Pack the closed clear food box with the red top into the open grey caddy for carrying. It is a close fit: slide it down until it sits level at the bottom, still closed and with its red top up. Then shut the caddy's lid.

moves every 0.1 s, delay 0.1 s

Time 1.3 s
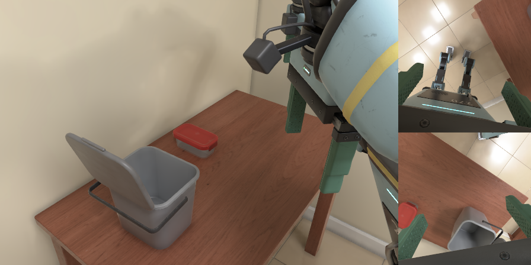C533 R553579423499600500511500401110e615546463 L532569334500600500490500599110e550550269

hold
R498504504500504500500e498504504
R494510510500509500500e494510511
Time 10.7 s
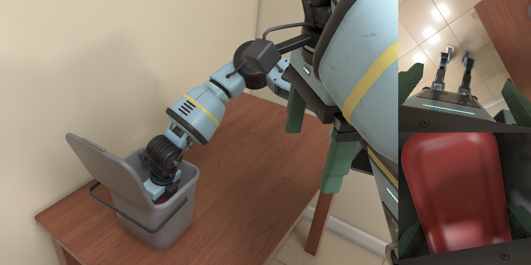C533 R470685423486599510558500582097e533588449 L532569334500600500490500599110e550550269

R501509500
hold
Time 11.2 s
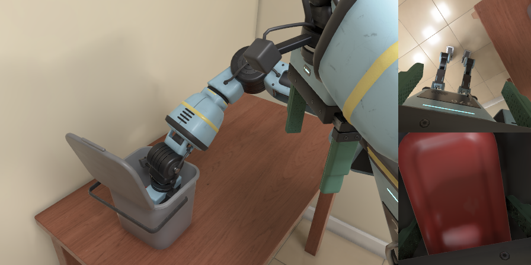C533 R470688423486599510558500582110e532589449 L532569334500600500490500599110e550550269

R500490500
R499479500
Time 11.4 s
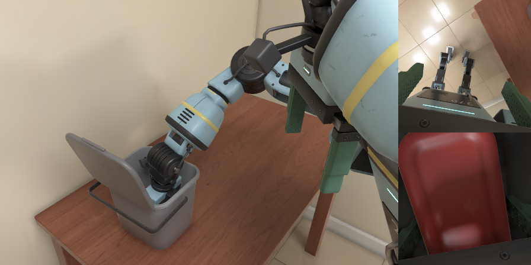C533 R470687423486599510558500582110e532588449 L532569334500600500490500599110e550550269

R499467500
R500460500
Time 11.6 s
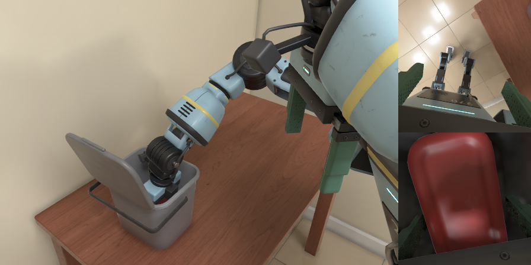C533 R470680423486599510558500582110e534584450 L532569334500600500490500599110e550550269

R500453500e513479508
R500450499e514480508
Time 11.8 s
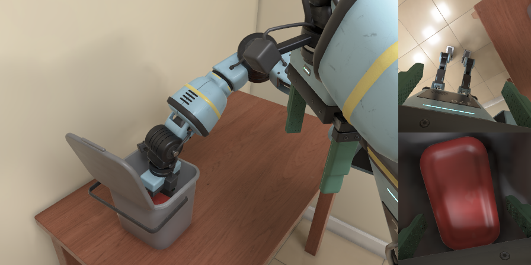C533 R470670423486598510557500582110e537579452 L532569334500600500490500599110e550550269

R499449499
R499448497500500501497
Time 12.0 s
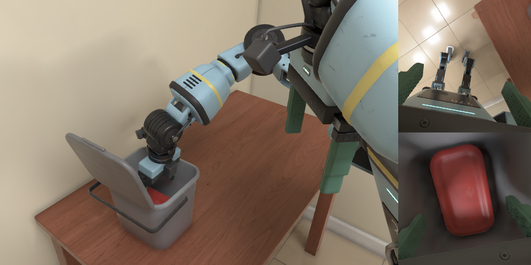C533 R470659423486598510557500582110e540575453 L532569334500600500490500599110e550550269

R501450492501499503500
R502452486503497505494
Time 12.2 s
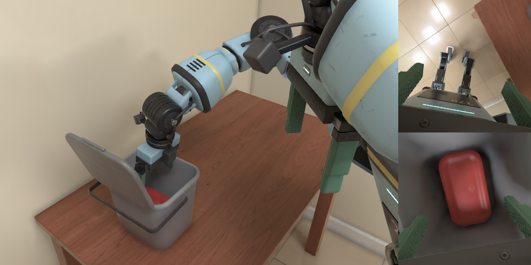C533 R470648422483598510557501582107e543570453 L532569334500600500490500599110e550550269

R503454478505495508500e511477495
R504457472506493511494e511479495
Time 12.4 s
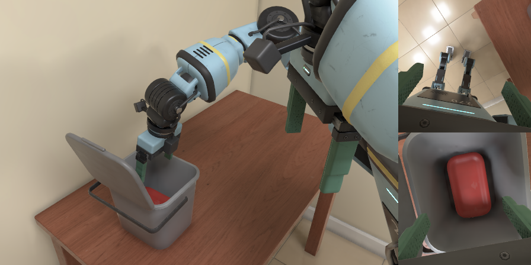C533 R471638417477597513554502584101e545565452 L532569334500600500490500599110e550551269

R505460469506493512500e508484496
R505459468506493512494e506486495
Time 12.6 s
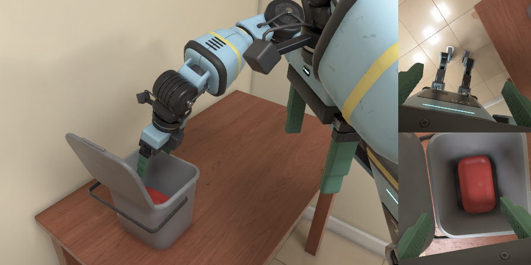C533 R473629411467593516549502587095e547561451 L532569334500600500490500599110e550550269

R504460468506492512500e504489494
R504460467506492512493e503489492
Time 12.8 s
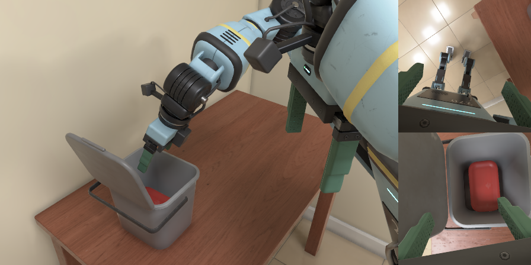C533 R474620404458589518544503590089e548558450 L532569334500600500490500599110e550550269

R504460466506492513500e500490490
R503462465506492513493e496493488
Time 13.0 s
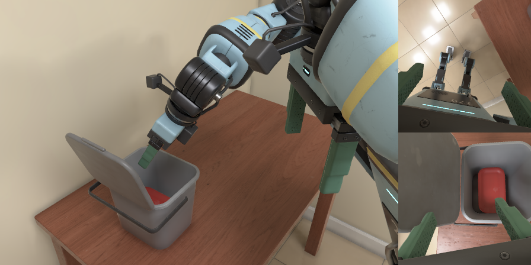C533 R475612397449584519538502592082e548556448 L532569334500600500490500599110e550550269

R499468465506493512500e490498486
R495476467505494511497e489499483
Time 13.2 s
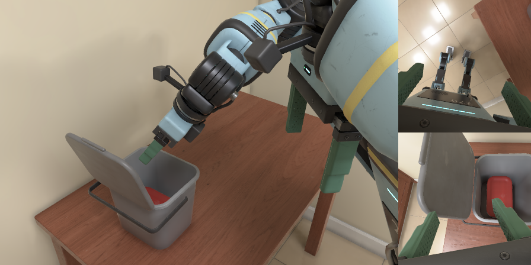C533 R475604389440578520533501594075e547555445 L532569334500600500490500599110e550550269

R493484473504495509500e489501485
R494492481503496506500e489505489
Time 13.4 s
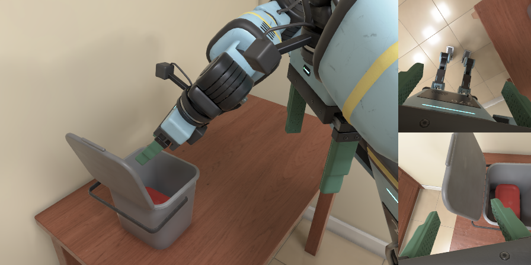C533 R474601383434573520529500596072e544555441 L532569334500600500490500599110e550551269

R496496490e493504495
hold
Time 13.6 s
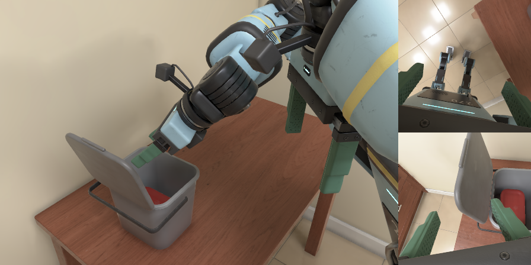C533 R473600380432571519527500596072e542556440 L532569334500600500490500599110e550551269

hold
hold
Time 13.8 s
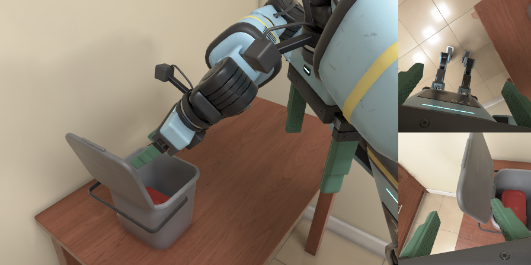C533 R473600380432571519527500596072e542556440 L532569334500600500490500599110e550550269

R494507502
R486515504500500500496
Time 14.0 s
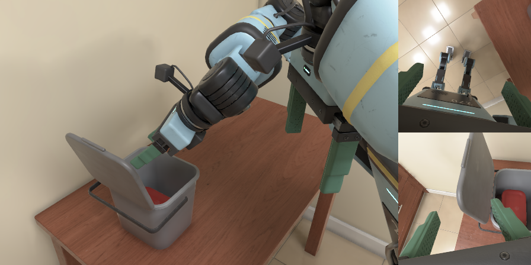C533 R472601381432571519527500596072e542557440 L532569334500600500490500599110e550550269

R477525507e489515500
R474529509500499500476e485526505
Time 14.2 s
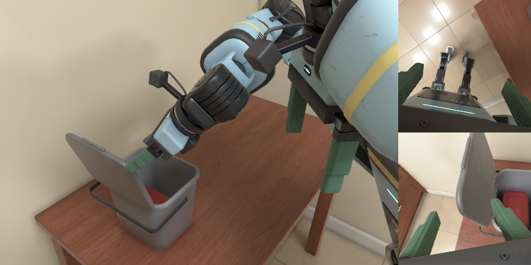C533 R467605382432571519527500596072e540560440 L532569334500600500490500599110e550551269

R482526514498496501500e492529518
R496517519495494503500
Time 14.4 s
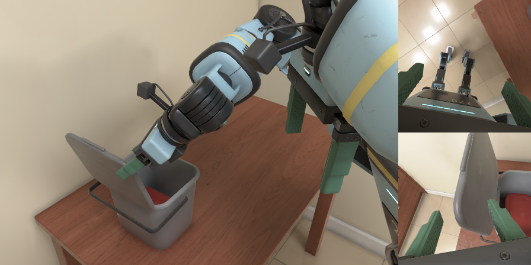C533 R463611384432571517525501597049e537566443 L532569334500600500490500599110e550550269

R515507525491491505500
R530502530490488506504
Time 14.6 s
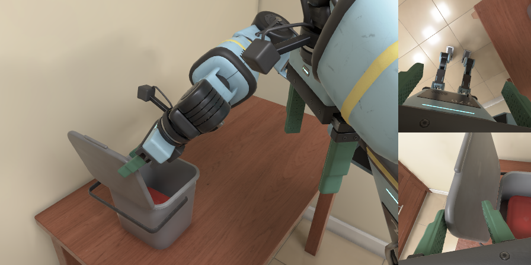C533 R465613390428569508519508598048e542570452 L532569334500600500490500599110e550550269

R537502532489487506500
R538506531489487505512
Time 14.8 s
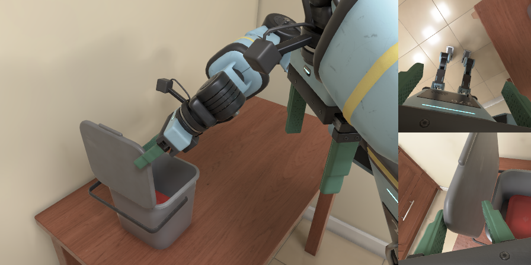C533 R473613397425566496509516598052e552576466 L532569334500600500490500599110e550550269

R536513530490487505500
R535519527490487505521
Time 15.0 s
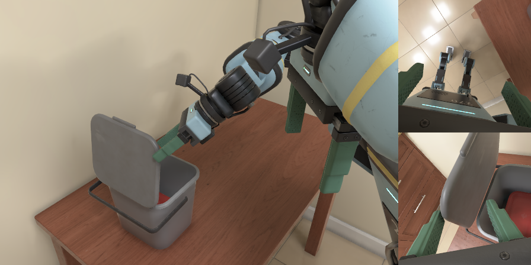C533 R481616403423562484499524597060e565585477 L532569334500600500490500599110e550550269

R532526522489487506500
R530532518489487506512
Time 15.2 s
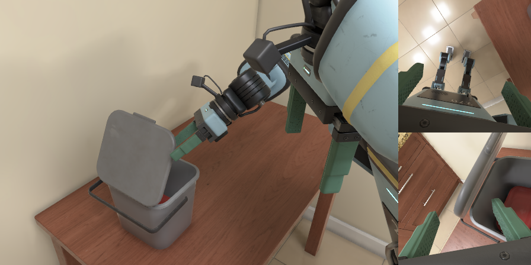C533 R487621409423557472488531594081e578597484 L532569334500600500490500599110e550550269

R525535516489488505500
R520536514490490504500
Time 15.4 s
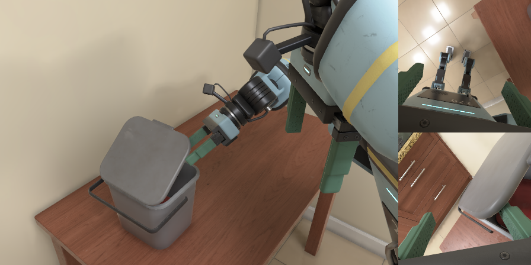C533 R493628412424551461478537590086e591608487 L532569335500600500490500599110e550550269

R514533510492492504500e536519501
R510528507494493503500e525509500
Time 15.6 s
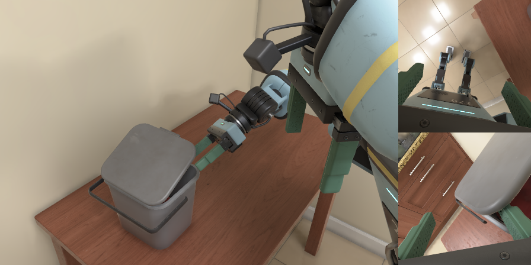C533 R496636414425546453472542586086e599612487 L532569335500600500490500599110e550551269

R507523506496494502500
R504517504497495502500
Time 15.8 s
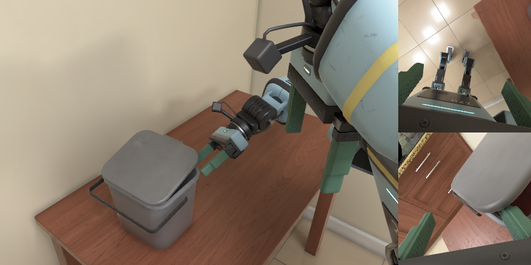C533 R498641416426543448467544583086e603614487 L532569334500600500490500599110e550550269

R502511502
hold
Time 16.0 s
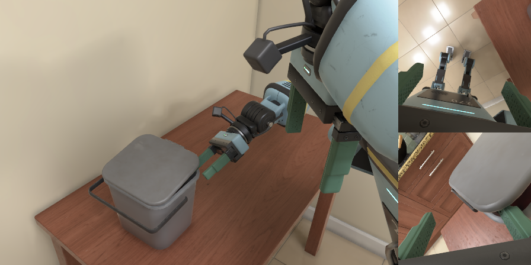C533 R498643416427541445465545582086e604614487 L532569335500600500490500599110e550550269

R500500500500500500500
hold
hold
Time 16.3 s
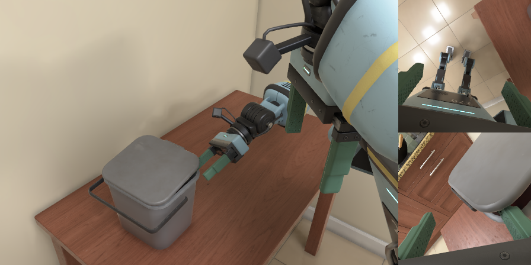C533 R498643416427541445465545582086e604614487 L532569334500600500490500599110e550550269

R507496505
R514491510
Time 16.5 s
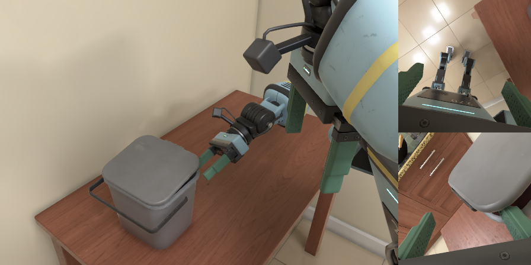C533 R499643417427541445465545582086e606615487 L532569334500600500490500599110e550550269

R519487514
R520484514500500500506
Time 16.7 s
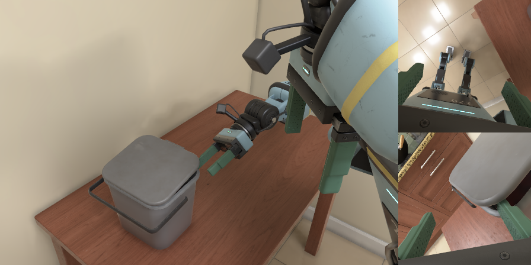C533 R503640420427541445465545582086e612617486 L532569334500600500490500599110e550550269

R518475513
R514465511500500500512
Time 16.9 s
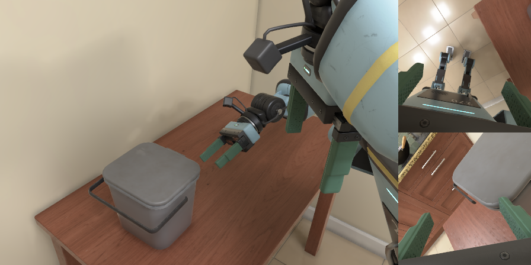C533 R507635423427541446465545582092e618619484 L532569334500600500490500599110e550550269

R509460508e509502499
R506460504500500500506e499497501
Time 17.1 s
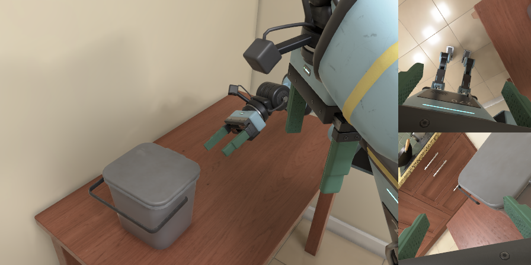C533 R510627425427541446465545582104e620620484 L532569334500600500490500599110e550551269

R503467502e495497502
R501477502
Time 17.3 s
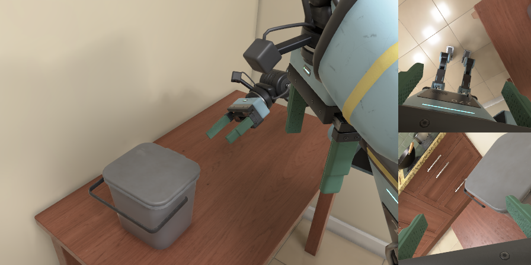C533 R511619425427542446465545582110e619620484 L532569334500600500490500599110e550551269

R500488501
R500496500
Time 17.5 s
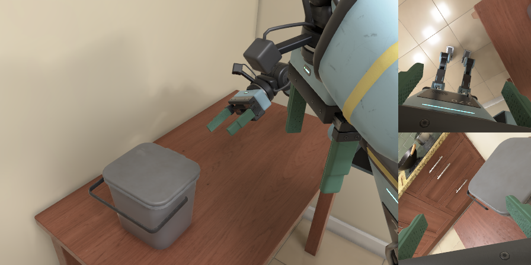C533 R511616426427542446465545582110e618619484 L532569334500600500490500599110e550550269

hold
R500500500
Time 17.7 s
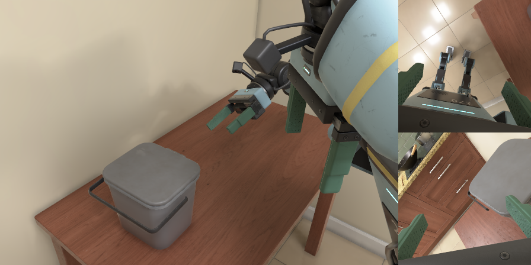C533 R511616426427542446465545582110e618619484 L532569334500600500490500599110e550551269

hold
hold
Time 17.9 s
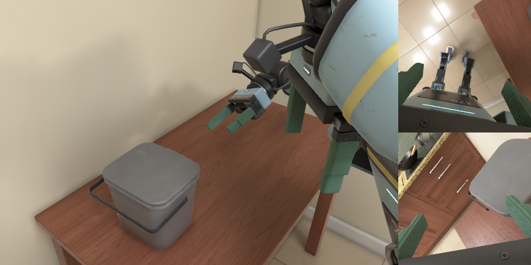C533 R511616426427542446465545582110e618619484 L532569334500600500490500599110e550551269

hold
hold
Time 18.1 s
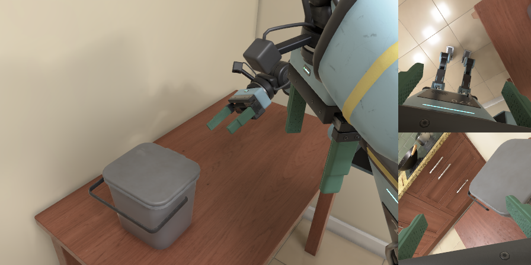C533 R511616426427541446465545582110e618619484 L532569334500600500490500599110e550551269

hold
hold
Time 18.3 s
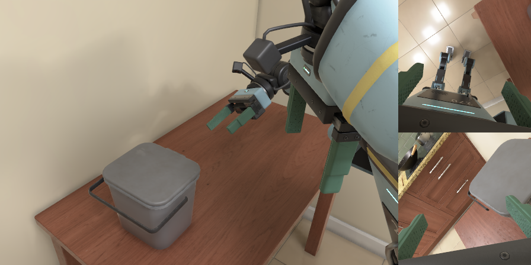C533 R511616426427541446465545582110e618619484 L532569334500600500490500599110e550551269

done
